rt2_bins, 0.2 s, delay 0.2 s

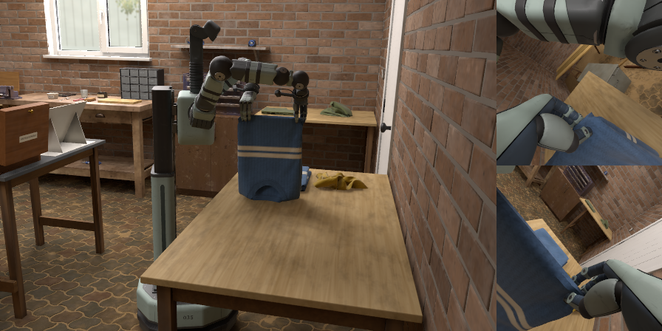R 456 -352 1141, 3 5 -100, 34 94 6, 2, tips 17 33 104, 24 48 105, 2 47 105, -11 43 103. L 245 -276 1137, -4 -10 -99, 34 93 -11, 1, tips 15 -36 102, 15 -50 106, 4 -48 105, -11 -45 103. Base. Camera 21 -2135 1438, 13 96 -26, 99 -13 2

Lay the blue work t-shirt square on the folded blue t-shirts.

0 128 128 128 128 128 128 255 128 128 128 128 128 128 128 128 128 128 128 128 128 128 128 128 128 128 255 128 128 128 128 128 128 128 128 128 128 128 128 127 132 129
